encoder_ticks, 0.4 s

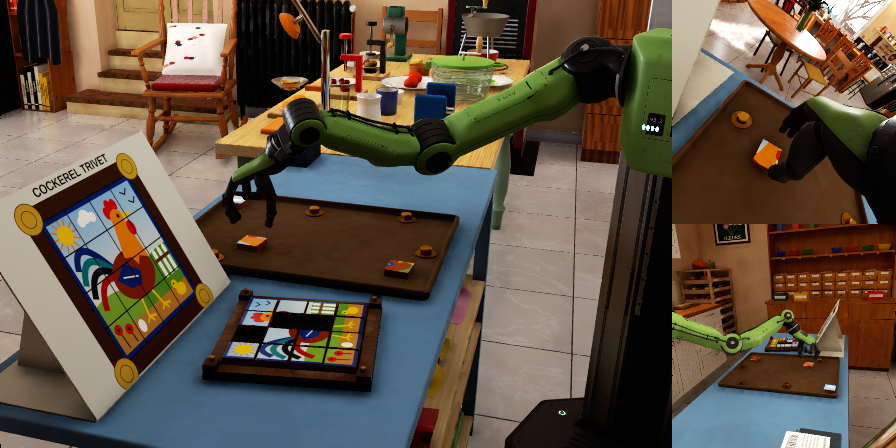R joints 48 41 58 -87 47, 570 -606 65, 0 0 -100, 27 -96 0, 56, tips 15 11 124, 24 82 125, 6 82 125, -10 40 66. Torso joints 587. Base. Camera 1561 373 605, -73 -57 -37, -62 79 1
2594,2519,2709,1058,2587,56,15,11,124,24,82,125,6,82,125,-10,40,66,587,0,0,2048

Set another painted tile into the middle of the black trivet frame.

2587,2512,2694,1080,2589,56,15,11,124,24,82,125,6,83,125,-10,40,65,587,0,0,2048
